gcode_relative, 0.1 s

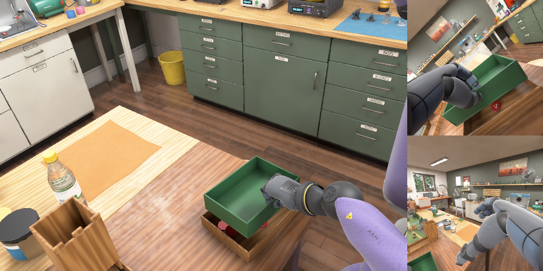R 475 -64 524, 2 76 -65, 90 27 35, 83, tips 17 -11 104, 26 92 107, 7 92 107. L 362 330 111, 34 -5 -94, -93 12 -34, 0, tips 17 -33 105, 26 -47 107, 7 -47 107. Camera 124 791 711, 55 -57 -61, -77 -63 -10

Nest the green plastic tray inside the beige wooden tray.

T2 G91 G1 X-0.9 Y1.3 Z-5.8 A-0.8 B-0.7 C0.2 S0.0
